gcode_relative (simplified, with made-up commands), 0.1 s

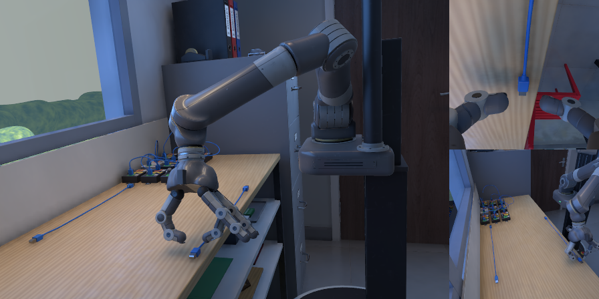R 323 645 34, -8 33 -94, -100 -5 6, 38, tips 0 -32 158, 30 124 157, 0 30 160, -30 123 159. Base. Camera -11 1330 378, 33 -92 -19, -94 -32 -9

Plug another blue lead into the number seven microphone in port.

G91 G1 X0.1 Y-0.1 Z-0.4 A0.0 B0.0 C0.0 S38.7
